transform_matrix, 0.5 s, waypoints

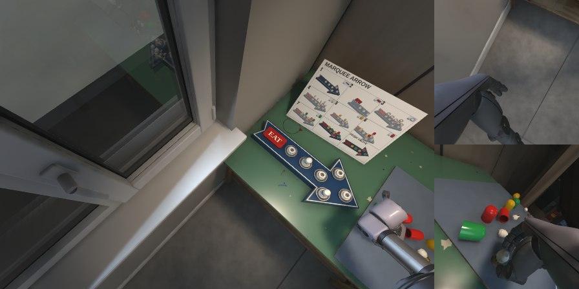R 39 -623 856, 0 0 -100, -71 -71 0, 35, tips 15 22 124, 23 71 125, 5 72 125, -11 40 66, -27 38 60. L -168 256 660, -79 -9 -61, -61 -3 79, 96, tips 15 12 123, 26 -105 124, 5 -106 125, -16 -106 122, -40 -102 103. Base. Camera 214 -15 1733, 35 -10 -93, -27 -96 0
right matrix: 0.708 -0.706 0.003 0.039 -0.706 -0.708 0.004 -0.623 0.000 -0.005 -1.000 0.856; gripper: 0.035; thumb: 0.015 0.022 0.124; index: 0.023 0.071 0.125; middle: 0.005 0.072 0.125; ring: -0.011 0.040 0.066; little: -0.027 0.038 0.060
left matrix: 0.095 -0.607 -0.789 -0.168 -0.995 -0.034 -0.094 0.256 0.030 0.794 -0.607 0.660; gripper: 0.096; thumb: 0.015 0.012 0.123; index: 0.026 -0.105 0.124; middle: 0.005 -0.106 0.125; ring: -0.016 -0.106 0.122; little: -0.040 -0.102 0.103
base: 0.000 0.000 0.000

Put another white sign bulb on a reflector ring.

right matrix: 0.708 -0.706 0.001 0.040 -0.706 -0.708 -0.005 -0.624 0.004 0.003 -1.000 0.849; gripper: 0.005; thumb: 0.016 0.040 0.121; index: 0.022 0.060 0.124; middle: 0.005 0.061 0.124; ring: -0.011 0.040 0.063; little: -0.027 0.038 0.058
left matrix: 0.092 -0.606 -0.790 -0.168 -0.995 -0.033 -0.091 0.256 0.030 0.794 -0.607 0.660
